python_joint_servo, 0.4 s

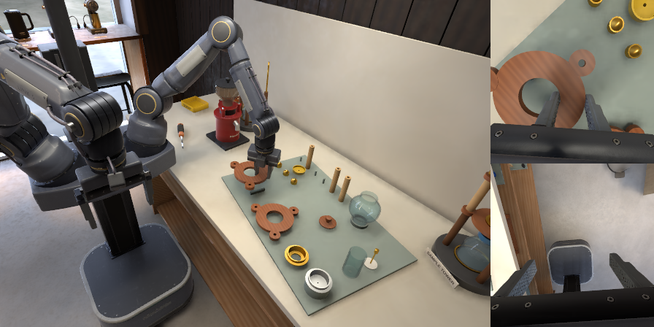R joints -33 38 -14 75 -11 76 25, 511 -57 318, 0 0 -100, 0 -100 0, 110. L joints 43 33 11 102 -47 44 125, 377 467 91, -8 11 -99, 83 56 0, 37. Torso joints 578. Base. Camera 1010 -125 781, -63 50 -60, 60 80 4
right.servo_j([-0.578, 0.663, -0.239, 1.306, -0.184, 1.323, 0.435])
right.gripper.move(0.110)
left.servo_j([0.750, 0.574, 0.194, 1.779, -0.816, 0.768, 2.174])
left.gripper.move(0.037)
torso.move(0.578)
base.move(0.000, 0.000, 0.000)

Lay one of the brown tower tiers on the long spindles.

right.servo_j([-0.577, 0.664, -0.239, 1.308, -0.184, 1.319, 0.436])
left.servo_j([0.862, 0.366, 0.293, 1.723, -0.658, 0.971, 1.934])
left.gripper.move(0.000)
torso.move(0.580)
